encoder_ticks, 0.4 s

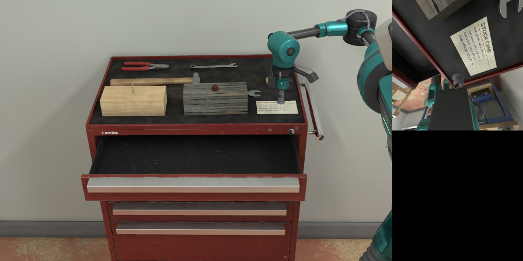R joints -30 89 44 115 -89 90 -142, 289 -345 1013, 1 3 -100, -22 -97 -3, 40. Torso joints 477. Camera 451 1037 1887, 6 -81 -58, -100 -5 -4
1707,3065,2550,3355,1040,3077,427,40,477

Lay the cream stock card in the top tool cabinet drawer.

1721,3032,2554,3298,1006,3114,369,40,477
